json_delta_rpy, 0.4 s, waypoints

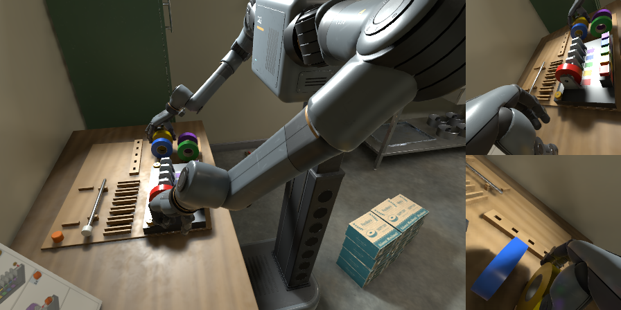R 458 -343 63, 0 0 -100, 100 -7 0, 86, tips 17 -6 123, 28 96 125, 6 97 125, -13 40 66. L 418 280 182, 0 0 -100, -66 75 0, 32, tips 17 -22 123, 26 -71 125, 6 -72 125, -13 -41 67. Base. Camera 394 718 673, -20 -80 -56, -97 23 2

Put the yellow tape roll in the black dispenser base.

{"right": {"position": {"x": -0.3, "y": -0.7, "z": 13.0}, "grip": 0.72, "thumb": {"thumb_x": 1.0, "thumb_y": 24.1, "thumb_z": 1.0}, "index": {"index_x": -1.0, "index_y": -11.8, "index_z": 0.6}, "middle": {"middle_x": 0.0, "middle_y": -9.0, "middle_z": -0.1}, "ring": {"ring_x": 0.0, "ring_y": 0.0, "ring_z": -5.1}}, "left": {"position": {"x": 0.0, "y": -0.2, "z": 0.1}, "thumb": {"thumb_x": -0.2, "thumb_y": 0.6, "thumb_z": 0.0}, "index": {"index_x": -0.1, "index_y": -0.5, "index_z": 0.0}, "middle": {"middle_x": 0.0, "middle_y": 0.1, "middle_z": 0.0}, "ring": {"ring_x": 0.0, "ring_y": 0.0, "ring_z": 0.1}}, "base": {"forward": 0.1, "left": 0.0, "turn_left": 0.0}}
